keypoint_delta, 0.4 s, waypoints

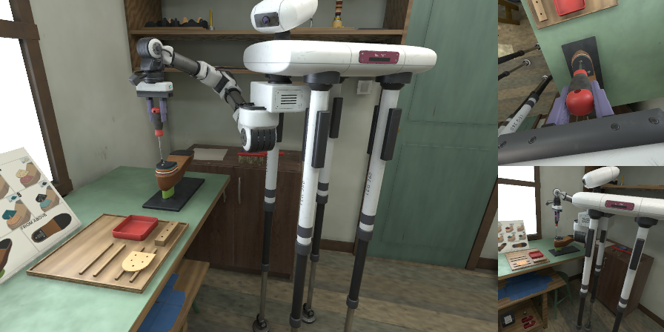R -315 184 967, 1 100 1, -98 1 20, 31. Base. Camera 521, 1 35 94, 100 -2 0

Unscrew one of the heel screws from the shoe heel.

R502500498466500471536499528 B500500500
